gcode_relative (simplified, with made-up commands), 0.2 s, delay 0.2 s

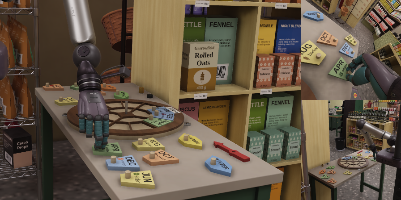R 351 -204 26, 0 0 -100, -13 -99 0, 8, tips 15 34 125, 24 56 126, 7 58 125, -10 40 66, -22 39 59. Base. Camera 0 -1224 437, 42 87 -26, 90 -42 5

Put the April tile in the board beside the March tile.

G91 G1 X-0.5 Y0.0 Z5.2 A0.0 B0.0 C0.0 S0.0
M100 (thumb) 0.4 8.8 -2.7
M100 (index) -0.8 -5.4 -1.2
M100 (middle) -0.5 -0.7 -1.1
M100 (ring) 0.0 0.0 -2.1
